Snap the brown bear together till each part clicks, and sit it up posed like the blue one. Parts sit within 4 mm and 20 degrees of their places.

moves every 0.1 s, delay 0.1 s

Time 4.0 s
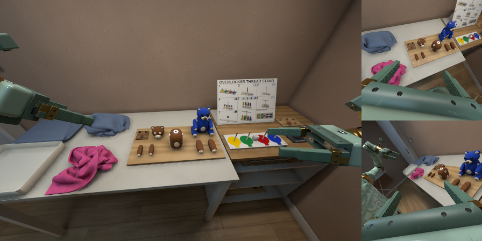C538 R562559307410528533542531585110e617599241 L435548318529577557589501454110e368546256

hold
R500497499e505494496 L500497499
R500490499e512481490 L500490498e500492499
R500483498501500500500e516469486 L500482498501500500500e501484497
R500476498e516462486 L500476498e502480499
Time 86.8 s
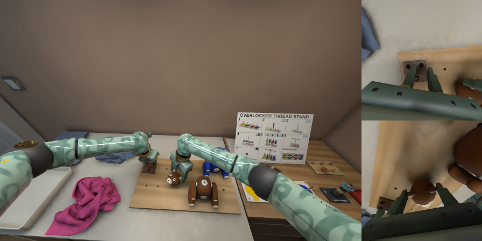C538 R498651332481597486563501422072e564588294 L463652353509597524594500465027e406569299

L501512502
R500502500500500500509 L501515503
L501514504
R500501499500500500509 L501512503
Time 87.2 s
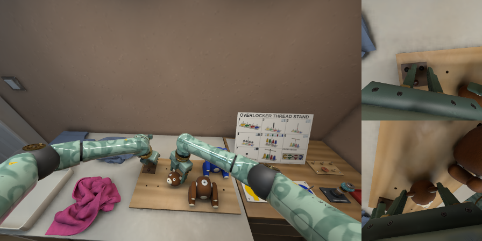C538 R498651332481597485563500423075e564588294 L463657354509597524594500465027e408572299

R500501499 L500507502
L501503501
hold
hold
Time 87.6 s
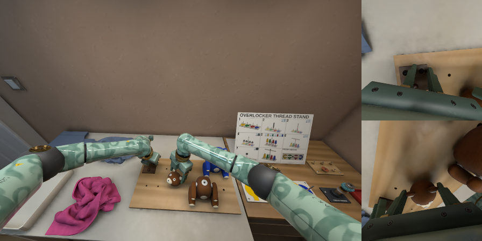C538 R498651332481597485563500422076e564588294 L464660355509597524594500465027e410574299

hold
L499500499500501500473
hold
hold
hold
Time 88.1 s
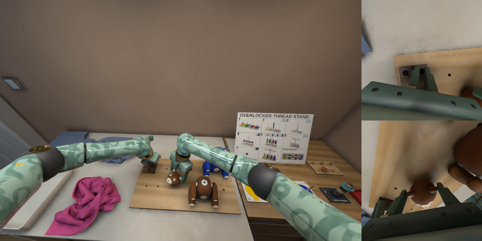C538 R498651332481597485563501422076e564588294 L463660354509597524593500464012e410574299

L500498500
L500496500
L500493500
L500489500
L501485498501500500500
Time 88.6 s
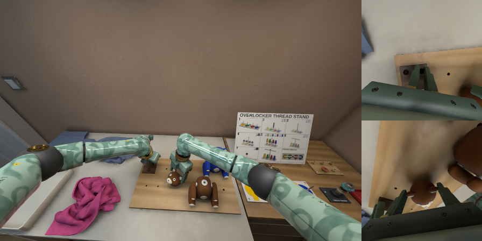C538 R498651332481597485563500422076e564588294 L464658354509597524593500464012e410574299

L503482493503502501500
L506482485505504501500
L511481476508507502500
L515481468511510502500
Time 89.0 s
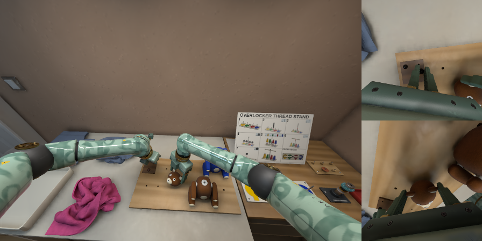C538 R498651332481597485563501422076e564588294 L465651350509595529592503460012e406570298

L518480463513512503500
L520482461513512503500
L523484462513512502500
L528487466513512502500e508509501
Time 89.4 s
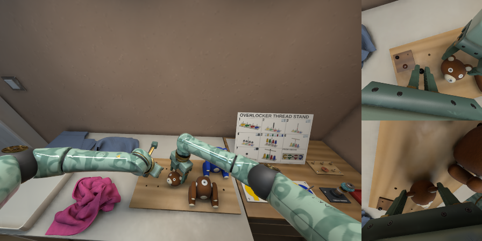C538 R498651332481597485563501422076e564588294 L473643335512589545583516447012e401570295

L533491470513512503500
L535494474512511503500
L533496478511510502500
L527497484509508501500
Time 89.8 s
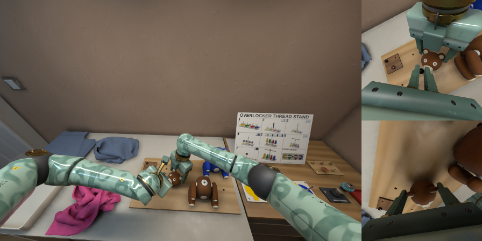C538 R498652332481597485563501422076e564588294 L487639323517580558573529438012e407575297

L519498489506505501500
L511499494503503500500
hold
hold
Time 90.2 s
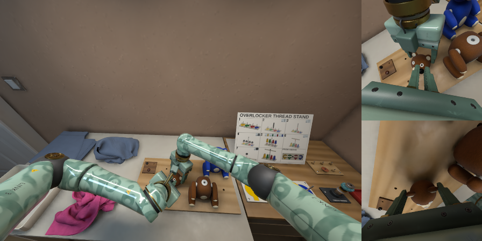C538 R498652332481597485563501422076e564588294 L494639319520575562568535436012e414580298

hold
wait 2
L501501501
L502503503
L503506506499499501500
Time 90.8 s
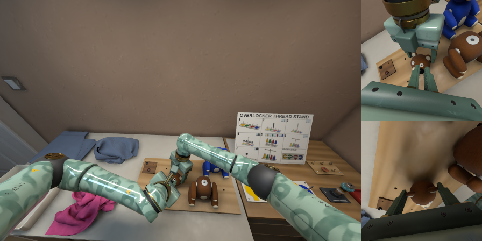C538 R498652332481597485563501422076e564588294 L494639319521575562568534436012e414580298

L504509507
L503509507
L502509507
L501508505
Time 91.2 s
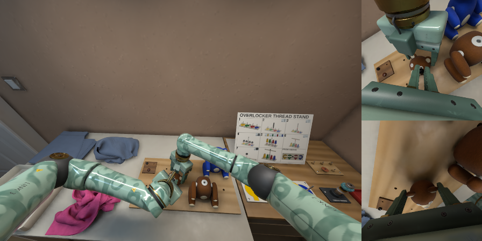C538 R498652332481597485563501422076e564588294 L495642322519576562569535436012e416581298

L501507503
L500504502
L500502501
L499501501
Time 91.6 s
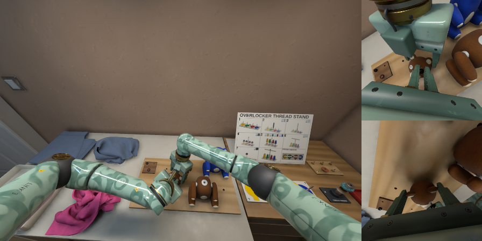C538 R498652332481597485563501422076e564588294 L496645324519576562569535436012e417582298

hold
L500500500
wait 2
L500501501
L500503502
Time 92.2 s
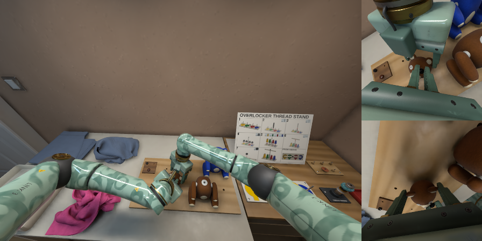C538 R498652332481597485563501422076e564588294 L496646324519576562569534436012e417582298

L500506503
L500508504
L499510505
R499501499500500500509 L499511506
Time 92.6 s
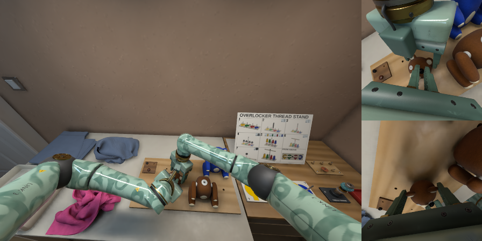C538 R498652332481597486563501422076e564588294 L496646325520576562569535436012e417582299

L499511506
hold
hold
R499501498499499500509
hold
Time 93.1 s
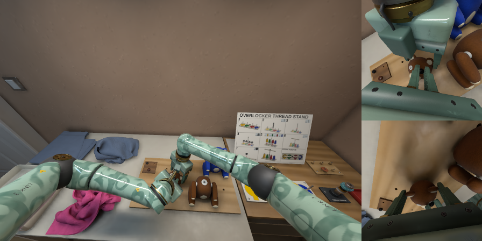C538 R498652333482597487562501422078e564588294 L496647326520575563569535436012e417582299

hold
L498508503
L498505502
L498502500
L499498498
R500501499 L499496497
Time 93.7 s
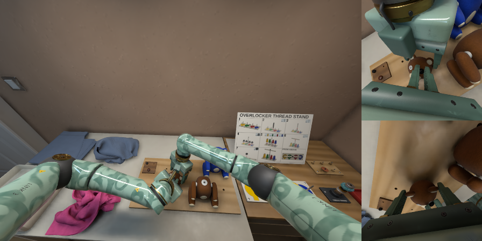C538 R498652332481597486563501422078e564588294 L496647325520576562569534436012e417582298

L499495497
L500496498
hold
hold
L500498498500500500510
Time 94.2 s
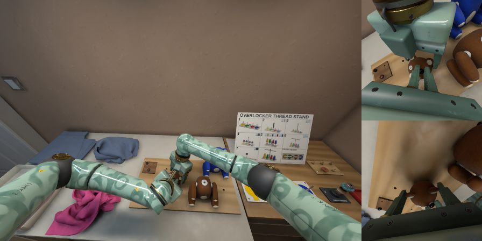C538 R498652331481597485563500422078e564588294 L496646325519576562569535436012e417582298

hold
hold
hold
L500499500
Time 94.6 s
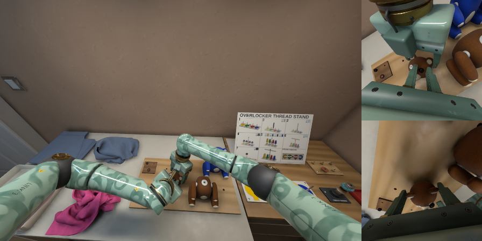C538 R498652332482597486563500422077e564588294 L496645324519576562569535436022e417582298

L500497499
L500494497
L500491494
L498489494500499499500
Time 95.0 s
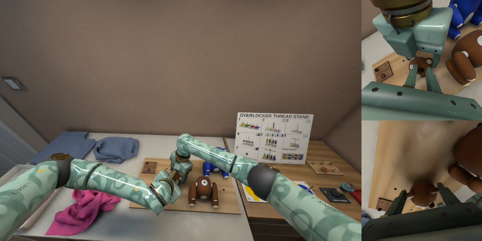C538 R498652332482597486563500422077e564588294 L495644323519576562569535436022e417581298

L493488496498497499500
L485491501496495499506
L475495507494491498500
L467499512493488497500
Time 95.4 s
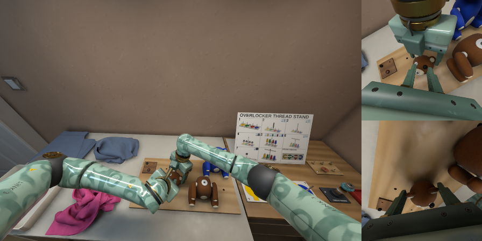C538 R498652332482597486563500422077e564588294 L491640323517578560573531439028e413580298

L462501515491486497500
L460503518490484497500
L463506521490484496500
L467509523490484496500
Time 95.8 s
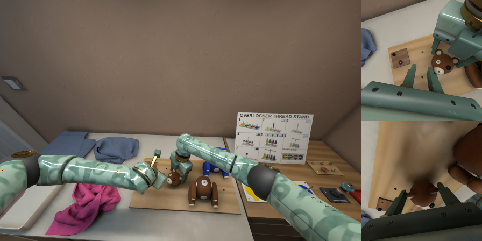C538 R498652332482597486563500422077e564588294 L475640330509585552586520452028e403574295

L472511525490484496500
L475513527490484497500
L476514528490484497500
L477513527490484496500
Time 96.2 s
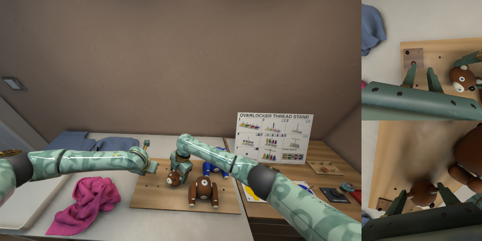C538 R498652332482597486563500422077e564588294 L463646341503592540595509471028e399571293

L478512526491485496500
L481510522492487497500
L487508517494490498500
L492504511497494499500
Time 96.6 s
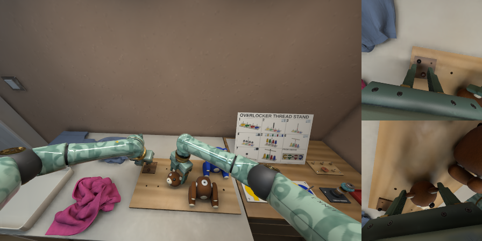C538 R498652332482597486563500422077e564588294 L455651351501596528600501491028e401571295

L496502504
L498500501500499500500
hold
hold
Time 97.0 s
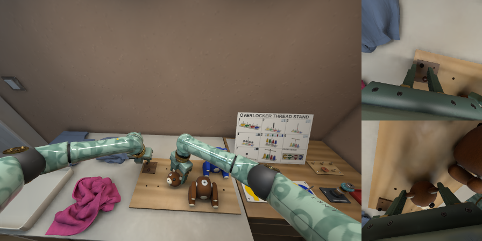C538 R498652332482597486563500422077e564588294 L453652353501597526600500495028e402571296

hold
L501503500
L501507500500501500500
L501512502
L500515503
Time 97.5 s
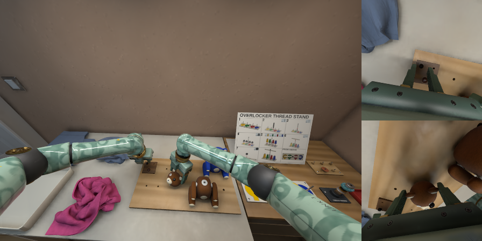C538 R498652332482597486563500422077e564588294 L453654353501597526600500495028e403572296

L501515503
L501512502
L500507501500500500500
L500503500
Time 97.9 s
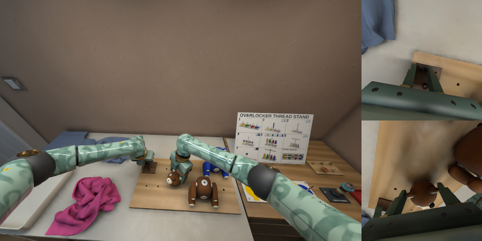C538 R498652332482597486563500422077e564588294 L453660355501597526600500495028e405575296

L500501500
hold
L500500500
hold
L500500500500500500472
hold
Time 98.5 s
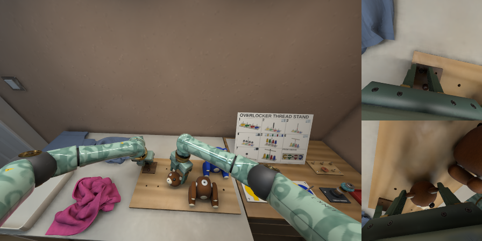C538 R498652332482597486563500422077e564588294 L453660355501597526600500495028e406576296

hold
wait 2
L500498500
L500495499
L500490500
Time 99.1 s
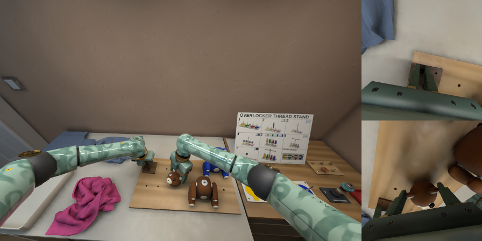C538 R498652332482597486563500422077e564588294 L453660355501597526600501495012e406575296

L501487499
L502484498500502499500
L505483496501504497500
L510484493501508495500e490490498
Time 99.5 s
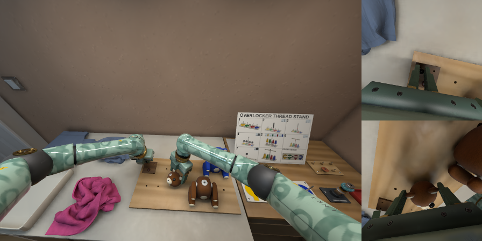C538 R498652332482597486563500422077e564588294 L454655354502597526600500494012e404573296

L514486489502511494500
L518487487502514492500
L520487485502516491500
L521487484503517490500
